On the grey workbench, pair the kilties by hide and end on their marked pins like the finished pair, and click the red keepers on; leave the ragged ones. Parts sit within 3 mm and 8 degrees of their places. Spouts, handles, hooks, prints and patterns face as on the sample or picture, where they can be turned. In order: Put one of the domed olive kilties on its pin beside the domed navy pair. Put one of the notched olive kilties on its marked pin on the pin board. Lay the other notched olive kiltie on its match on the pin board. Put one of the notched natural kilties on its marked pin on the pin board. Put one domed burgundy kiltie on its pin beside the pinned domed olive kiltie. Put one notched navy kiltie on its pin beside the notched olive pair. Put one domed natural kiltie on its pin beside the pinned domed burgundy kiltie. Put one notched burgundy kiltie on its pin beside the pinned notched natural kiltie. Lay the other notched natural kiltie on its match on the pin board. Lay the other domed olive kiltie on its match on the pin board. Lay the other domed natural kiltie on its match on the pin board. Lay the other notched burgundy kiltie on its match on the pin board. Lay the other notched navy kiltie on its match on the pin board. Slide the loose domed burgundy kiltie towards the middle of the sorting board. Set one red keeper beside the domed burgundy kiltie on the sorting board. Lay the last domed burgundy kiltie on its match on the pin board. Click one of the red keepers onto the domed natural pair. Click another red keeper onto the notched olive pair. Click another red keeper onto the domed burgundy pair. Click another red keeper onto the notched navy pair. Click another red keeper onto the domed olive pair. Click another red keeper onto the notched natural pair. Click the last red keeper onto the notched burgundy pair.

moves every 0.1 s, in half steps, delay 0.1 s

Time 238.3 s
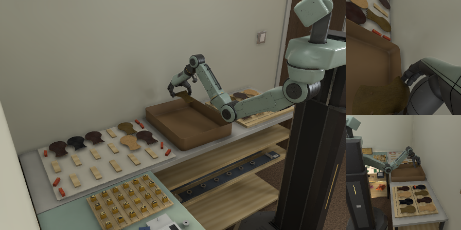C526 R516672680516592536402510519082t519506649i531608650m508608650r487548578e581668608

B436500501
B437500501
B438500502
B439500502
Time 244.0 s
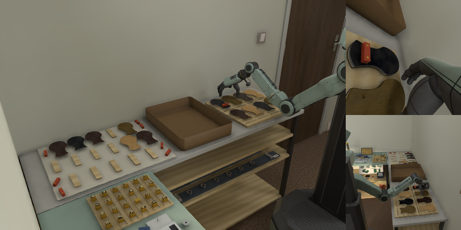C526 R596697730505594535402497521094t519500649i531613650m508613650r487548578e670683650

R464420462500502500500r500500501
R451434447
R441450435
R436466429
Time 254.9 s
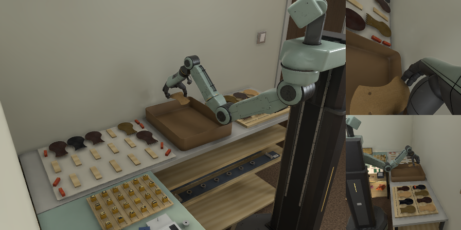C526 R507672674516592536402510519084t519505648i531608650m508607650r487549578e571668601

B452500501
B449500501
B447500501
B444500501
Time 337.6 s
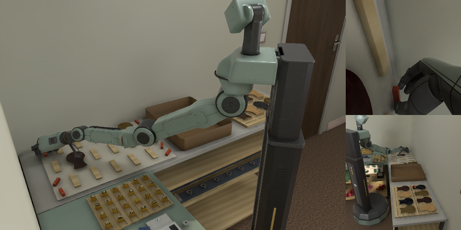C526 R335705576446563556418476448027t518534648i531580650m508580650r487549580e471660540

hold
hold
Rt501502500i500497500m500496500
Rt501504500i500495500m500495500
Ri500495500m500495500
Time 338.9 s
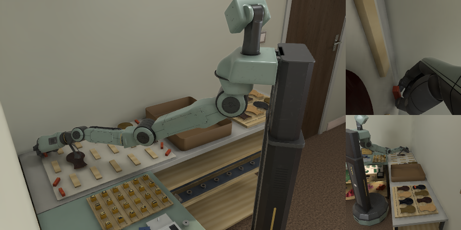C526 R334705576446563556418475448008t519542649i531570650m508568649r487549580e471659540

Rt501508498i499493498r500500496
Ri499492497r500500497
Rt503507498r500500497
Rr500500497
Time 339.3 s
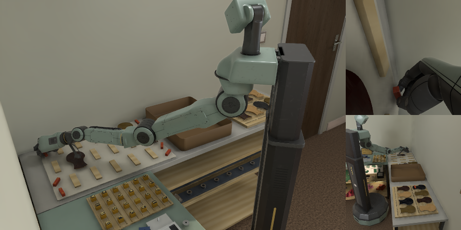C526 R334705576446563556418475448003t518545648i531570650m508564648r487549574e471659540

Ri498492498r500501497
hold
R503492500r500501497
R506468500500502497500
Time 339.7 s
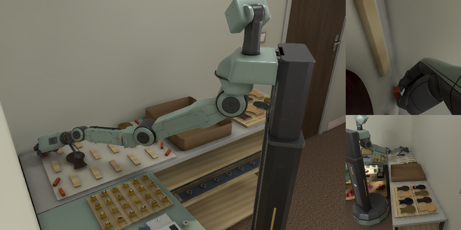C526 R335705576446563555418475448003t518545648i531570651m508564648r487550571e471659540

R516456500t503503500i499493498m500501501r500501497
R534468497500504500500t503502500i499494498r500501499
R547486496t503501500i499495498m500502501r500500501
R547490496501504502500t503503499r500500503
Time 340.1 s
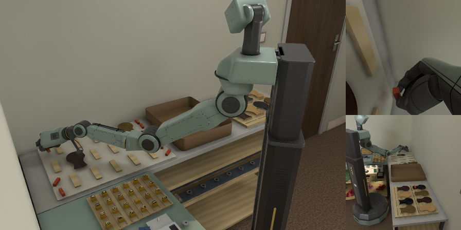C526 R340698575448564557417476450005t519543649i531569650m508565649r487551568e476667539

R551492498500506500500r500499503
R563494496500506500500r500499503
R573494495500506500500t502507498m500499499r500500501
R583498495500508500500t502510497i499494498m500498499r500501499
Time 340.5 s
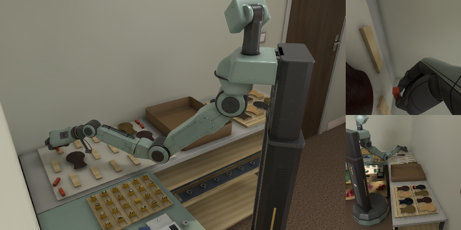C526 R351696575449564558415476453006t519542649i531569650m508566649r487550572e486681537

R593498494502510499500t502510497i499493498m500497499r500501497
R600500493502510499500r500501497
R601502495500508500500i498492498r500501497
R601504495500508500500t503507498
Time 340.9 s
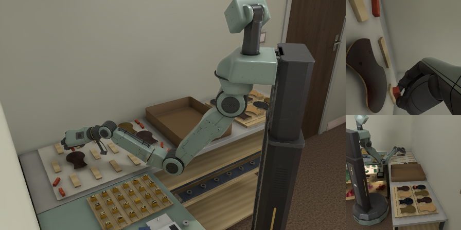C526 R371696574453563561413476458003t519545648i532569650m508563648r487551569e501694533

R600504493502510499500t503506499i498493498m500501501
R595510494500510497500t503505499
R588518495499510498500t503504499i499494498m500502501
R558528497t503503499i499495498r500499501
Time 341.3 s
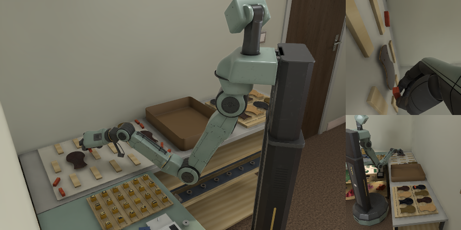C526 R396697572457563564410476464004t519544648i531569651m508564649r487552568e519704528

R521536500t502502499m500502500r500499503
R501530502i499496499r500499504
Rt502504499r500499504
Rt502507499
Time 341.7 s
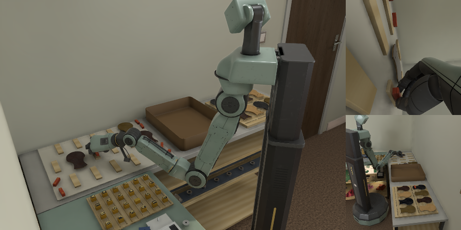C526 R401703572458563565409475466006t519542648i531568650m508566649r487550570e527707526

Rt502509498i499496498m500498500r500500499
R498500501500500500500t503509498i499494498r500501497
hold
Rr500501497
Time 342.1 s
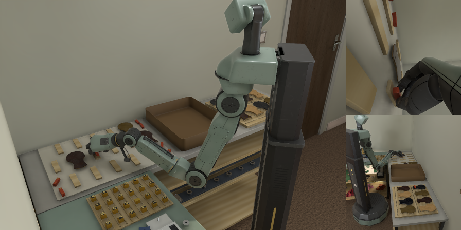C526 R401703572458563565409475466004t519544649i531569651m508564649r487550570e527707526

hold
hold
R499502498t501504499i499496499
Rt499500500i500499500r500500501
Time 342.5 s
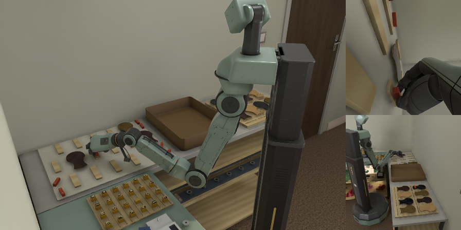C526 R401703573458563565409475466004t519544649i531569651m508564649r487551568e527707526

Rt500499500i500501500m500501500
hold
Rt501499500i500501500m500502500
Rt501499500i500502500m500502500
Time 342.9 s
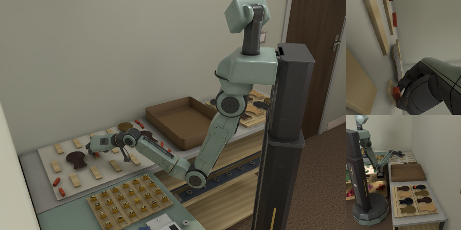C526 R401703572458563565409475466007t518542649i532571651m508565649r487551569e527707526

Rt501495500i500505500m500506500r500499501
Rt501492500i499507499m500511501r500498505
Rt501491500i499508499m500512501r500498507
Rt500495500i500505500r500499507
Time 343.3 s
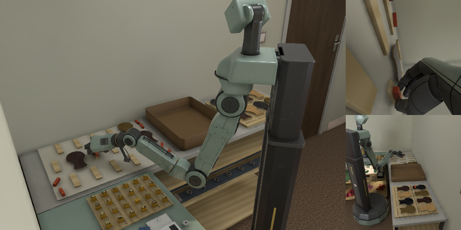C526 R401703572458563565409475466017t519538649i531575651m508571649r487550571e527707526

Rt500498500i500502500r500499505
Rr500500503
R500498500r500500502
R500496500
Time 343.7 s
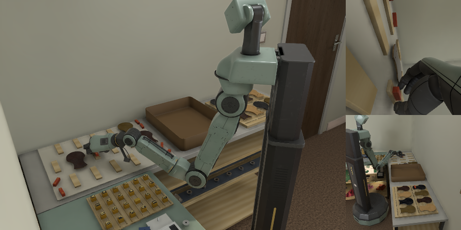C526 R401703572458563565409475466028t519532649i531580650m508579650r487549579e527707526

R500488500502500499500
R502476499
R496466498497504497500t500497500i500503500m500504500
R486458499492510494500t500493500i500507500m500507500
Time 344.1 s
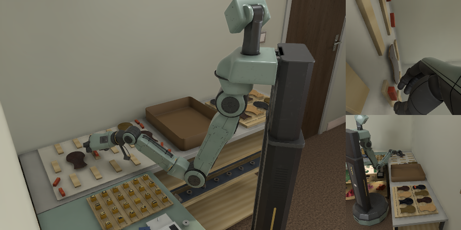C526 R401699572459563566409476466028t519532649i531580650m508579650r487549579e526707526

R472462495485516489500t500491500i500510500m500510500
R459474493481522484500t500489500i500510500m500510500
R452484491478526484500t500489500i500510500m500511500
R451488489477526486500t500489500i500510500m500511500
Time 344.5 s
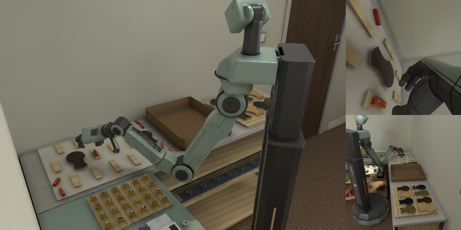C526 R395693571474574562403482482051t519521649i531591650m508591650r487549579e511701528

R451490489477526488500t500489500i500511500m500511500
R450492491475526490500t500489500i500511500m500510500
R451494492474524491500t500489500i500511500m500510500
R452494494475524493500t500489500i500511500m500511500
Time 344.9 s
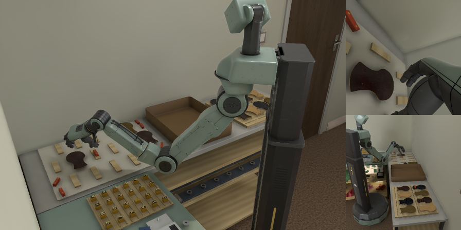C526 R385691568494586550401490505079t519507649i531605650m508605650r487549579e493689529

R458496494479522494500t500492500i500508500m500508500
R466498495482516497500m500505500
R479498497489510499500
R492498499496504501500
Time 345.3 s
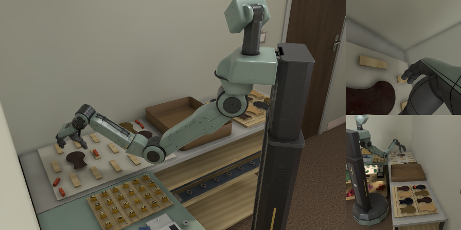C526 R377691566505593536402497521099t519497649i531615650m508615650r487549579e481676530

hold
hold
hold
hold
R500520497
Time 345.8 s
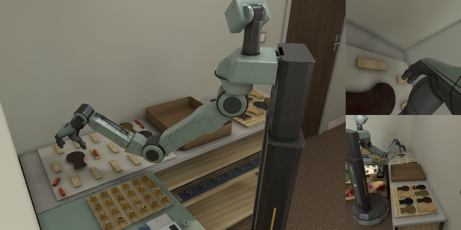C526 R376691566505593535402497522099t519497649i531615650m508615650r487549579e480675530

R500538497500502500500
R500552497
R499554498
R502546499
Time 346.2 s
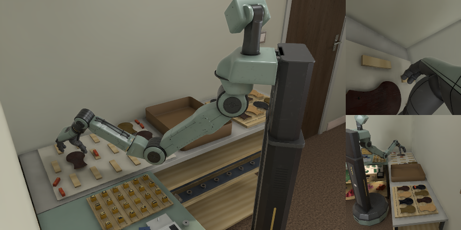C526 R376698566505594535403497523099t519497649i531615650m508615650r487549579e482677530

R501530502
R500514500
hold
R500502500500502500500
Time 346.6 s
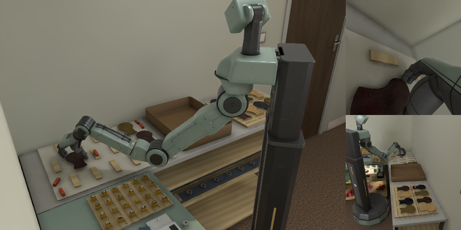C526 R376705566505593535403496523099t519497649i531615650m508615650r487549579e484680529

Rt501499500
hold
Rt501501500i500499500m500498500
R500502500499498498500t501504500i500496500m500495500
hold
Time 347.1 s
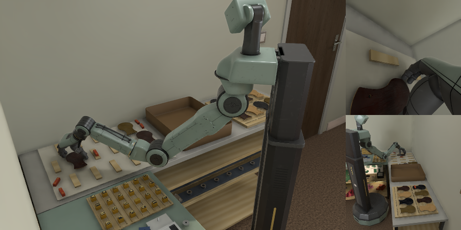C526 R376705566505593535403496524099t519497649i531615650m508615650r487549579e484680529

Rt501504500i500495500m500495500
R501504502500500500500t500504500i500495500
Rt500502500i500499500m500499500
Rt500507501i500497501m500497500r500500498
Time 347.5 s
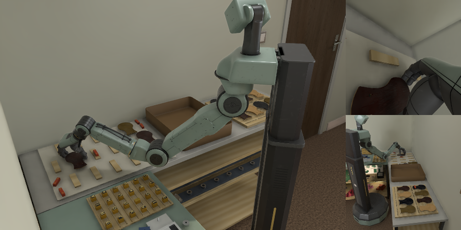C526 R376705566505594535403496523091t519500649i530612650m508609650r487549579e484680529

R500504500t501508501m500496500r500500496
Ri500496501
Rt501507500i500495500r500500497
Rr500500497
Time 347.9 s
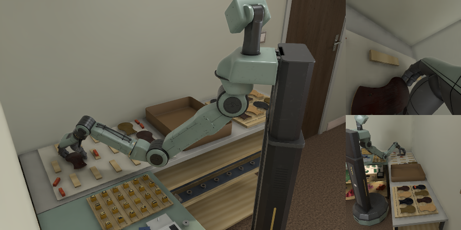C526 R376705566505594535403496523087t519503649i530611650m508606650r487549576e484680529

Rt501508500i500494500m500498500r500500497
Rt502510501i500493501m500497500r500501497
Rt502510501i500492501m500497500r500501497
Rt502510500i500492500m500495499r500501497
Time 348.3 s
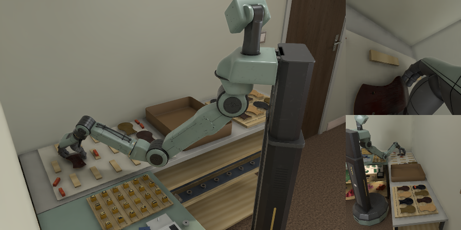C526 R376705566505594535403497523083t519505649i530611650m508605650r487549573e484680529

Rt501506500i500493500m500497500r500501497
Rt501504500i500495500
Rm500499500r500501499
Rt501501500i500497500r500500501
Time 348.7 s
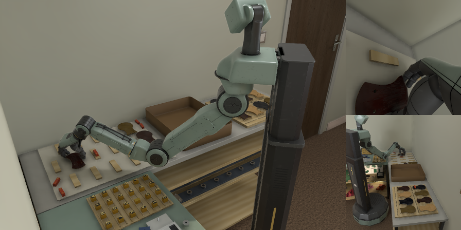C526 R376705566505594535403497523075t519510649i530607650m508601650r487550569e484680529

R501502502t501500500m500501500r500499503
R501498502i501498500r500499504
R500490500t501500500r500499504
R500482500i500498500r500499504
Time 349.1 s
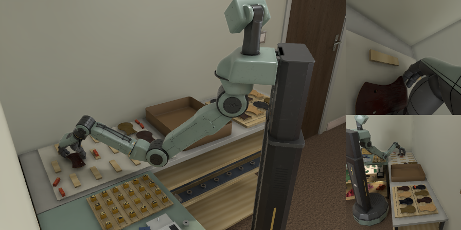C526 R376705566505594535403497523077t520508649i530607650m508602650r487550571e484680529

R500484500t500501500r500499503
Rr500500503
Rr500500502
Rr500500502
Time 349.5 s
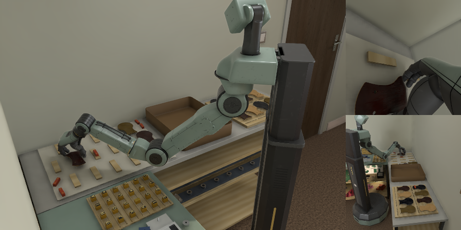C526 R376703566505594535403497523079t520506649i531607650m508602650r487549575e483679530

hold
hold
R500498500
Ri500498500r500500501
R500498500
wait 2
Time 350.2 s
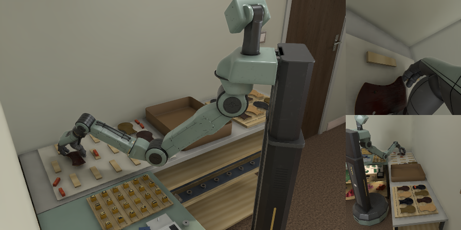C526 R376702566505594535403497523080t520506649i531607650m508602650r487549578e483679530

hold
R500496500
R500482500e500482500
R500464500e500464500
R500454500e500456500
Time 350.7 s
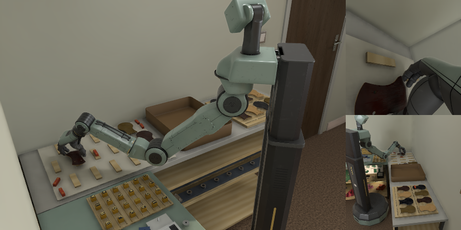C526 R376701566505594535403497523080t520506649i531607650m508602650r487549578e483677530

R500456500e500458500
R500462500e500460500
R500476500e503470500
hold
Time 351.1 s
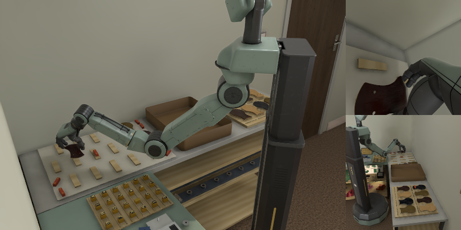C526 R376691566505594535403497523080t520506649i531607650m508602650r487549578e483668530

hold
hold
hold
hold
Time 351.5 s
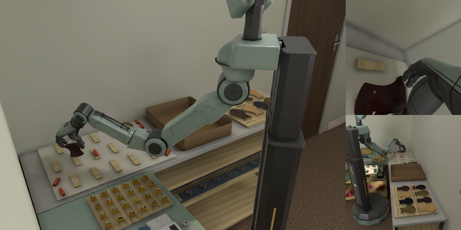C526 R376690566505594535403497523080t520506649i531607650m508602650r487549578e483666530

R505472506500502500500
R513446515500504500500
R530436535500506500500
R547442554500506497500
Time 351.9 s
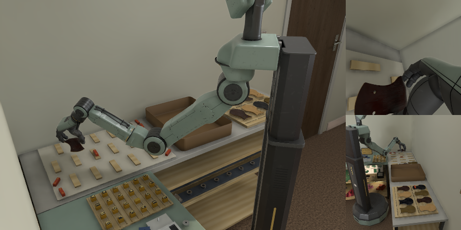C526 R377684567505594535403496524080t520506649i531607650m508602650r487549578e482665530

R559454568500508497500
R565468576499508498500
R571482576500508497500
R573490575500508497500
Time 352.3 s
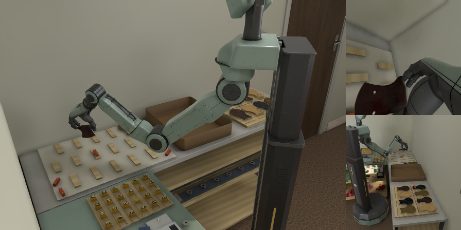C526 R392673584508594534405497530080t520506649i531607650m508602650r487549578e485666538

R574496573500508497500
R577498574500508497500
R578500572500508497500
R579500570500508497500
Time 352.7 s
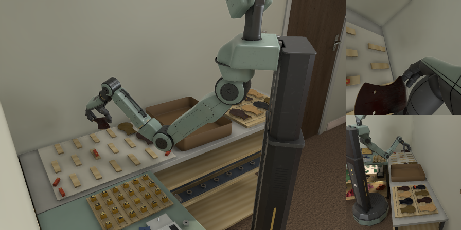C526 R409672600511593534406498535080t520506649i531607650m508602650r487549578e492670546

R580500568500508497500
R580500565500508497500
R583500563500508497500
R585500561499508498500
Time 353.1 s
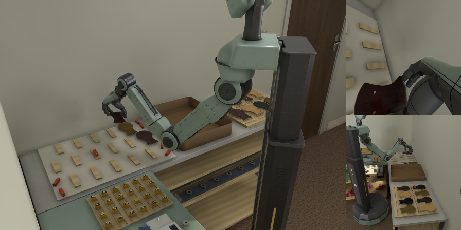C526 R427672616514593533409499541080t520506649i531607650m508602650r487549578e500674553

R585500561499508498500
R586498560500508497500
R587500557500508497500
R588500556500506497500
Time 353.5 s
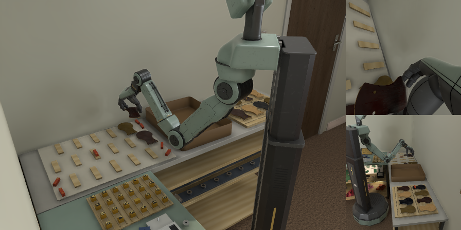C526 R443672628516593532411500545080t520506649i531607650m508602650r487549578e509677559

R590500555500506497500
R590500552499508498500
R591500551499508498500
R593500549500508497500
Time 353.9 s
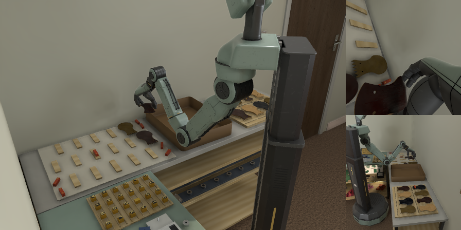C526 R466672642519593530414501550080t520506649i531607650m508602650r487549578e518678565

R593500546500508497500
R595498545500506497500
R595498542500506497500
R596500541499508498500
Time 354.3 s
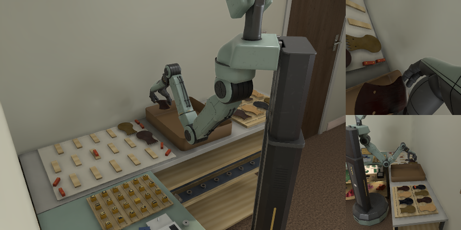C526 R487672652522593529416502555080t520506649i531607650m508602650r487549578e528679571

R598500540499508498500
R596500538500508497500
R597500535500508497500
R598498534500508497500
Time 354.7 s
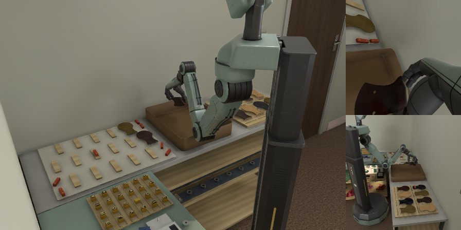C526 R509672661524593527420504559080t520506649i531607650m508602650r487549578e538679575

R598498531500506497500
R600500530500506500500
R601500529500508500500
R602500526500508497500
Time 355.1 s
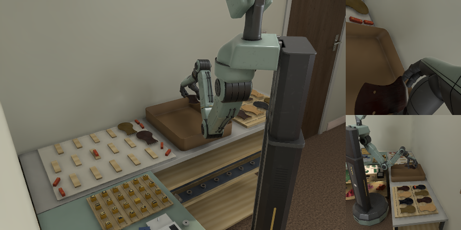C526 R529672668526593526422504563080t520506649i531607650m508602650r487549578e549678579

R600500524500508497500
R601498522500508497500
R602498520499506498500
R604500519499506498500
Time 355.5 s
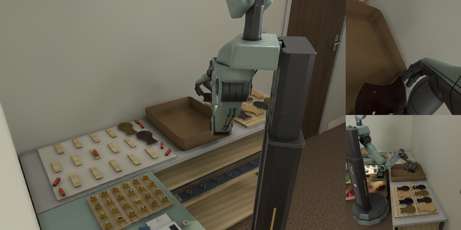C526 R554672674529593524427505568080t520506649i531607650m508602650r487549578e559676582

R604500516500508497500
R602500515500508497500
R603500512500508497500
R604498510500508497500
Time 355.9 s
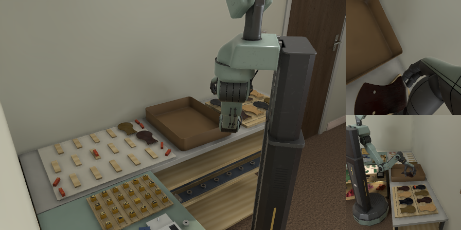C526 R578672678531593522430506572080t520506649i531607650m508602650r487549578e570673584

R604498508500508500500
R603498506500506500500
R603500503500506497500
R603500500500508497500
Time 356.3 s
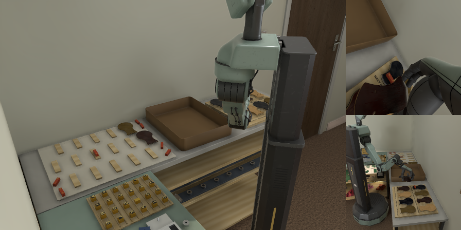C526 R601672680532593520434507575080t520506649i531607650m508602650r487549578e582669586

R605498499500508497500
R604498498500508497500
R604498495499508498500
R603500493499508498500
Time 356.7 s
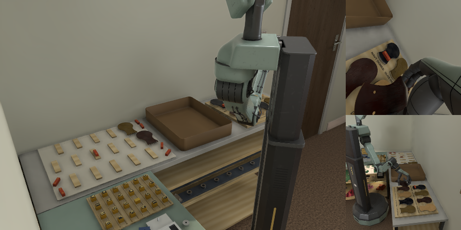C526 R625672680535592517439508579080t520506649i531607650m508602650r487549578e593664586

R601500492500508497500
R597498490500506497500
R579498490502506499500
R559500492
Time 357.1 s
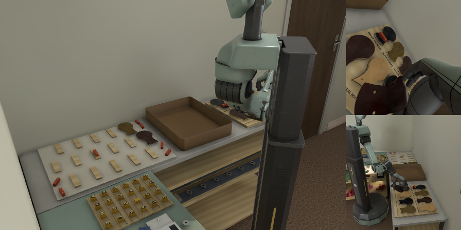C526 R647672678536592515443509582080t520506649i531607650m508602650r487549578e604657586

R530498495500502497500
R507498499
hold
hold
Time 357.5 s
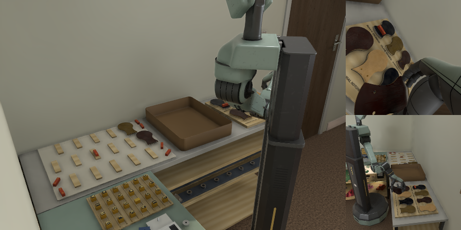C526 R653672677537592514445509583080t520506649i531607650m508602650r487549578e608654585

hold
B492500500
B482500500
R506500498500500503500 B478500500
